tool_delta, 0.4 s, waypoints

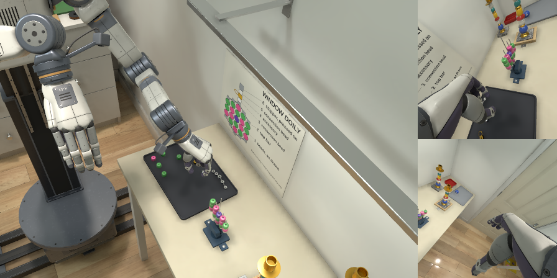R -215 601 523, 0 100 0, 47 0 -88, 96, tips 15 -12 123, 21 106 124, 4 106 125, -13 107 122, -28 104 102. L 18 966 736, 0 100 -1, -96 0 28, 12, tips 15 -27 124, 15 -67 126, 7 -42 71, -10 -40 62, -22 -40 57. Camera 1095, 4 74 67, 100 -6 0

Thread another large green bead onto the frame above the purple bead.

R500500500 L380599562500508500501t500500500i500501500m500499503r500499504l501501503
